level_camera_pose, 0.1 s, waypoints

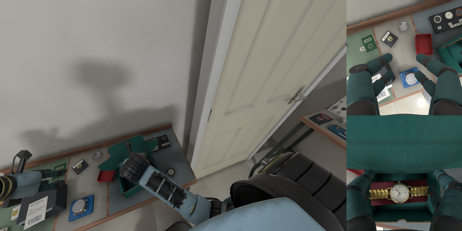R -173 560 266, -27 84 47, 86 -1 51, 102, tips 19 -59 131, 19 59 131, -19 54 135, -19 -72 125. L -424 468 167, -1 87 50, 100 0 1, 39, tips 19 28 131, 19 -28 131, -19 -28 131, -19 28 131. Base. Camera 1520, 0 70 72, 100 0 0
R457640317473584547586499551102t500500500i500500500m500500500r500500500 L394617292499587550600500501039t500500500i500500500m500500500r500500500 B500500500

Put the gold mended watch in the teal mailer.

R457640316473584547586500551101m499487502r500511504 L394617292499586550600501500040 B500499500
